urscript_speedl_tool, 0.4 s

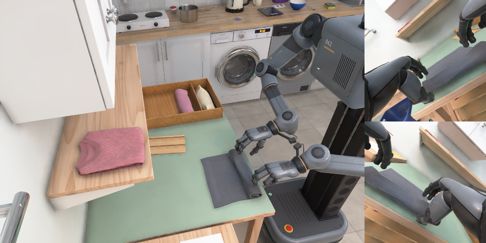R 241 825 769, -44 89 -12, -88 -45 -16, 52, tips 16 12 124, 27 81 125, 6 81 125, -13 40 67. L 273 825 607, -44 90 -5, 88 44 17, 52, tips 16 -12 123, 27 -81 125, 6 -81 125, -13 -40 67. Base. Camera 1699, -3 64 77, 100 5 0

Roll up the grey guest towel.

speedl(in_tool([-0.002, -0.003, 0.023, 0.16, -0.02, -0.01]), a=5) # right
rq_move(90) # right
set_thumb([-0.001, -0.013, 0.000]) # right
set_index([0.003, 0.012, 0.000]) # right
set_middle([0.000, 0.014, 0.000]) # right
set_ring([0.000, 0.000, 0.000]) # right
speedl(in_tool([0.002, 0.003, 0.020, -0.14, 0.00, -0.01]), a=5) # left
rq_move(93) # left
set_thumb([-0.001, 0.012, 0.000]) # left
set_index([0.001, -0.015, 0.000]) # left
set_middle([0.000, -0.013, 0.000]) # left
set_ring([0.000, 0.000, 0.000]) # left
set_base([0.000, 0.000, 0.000])
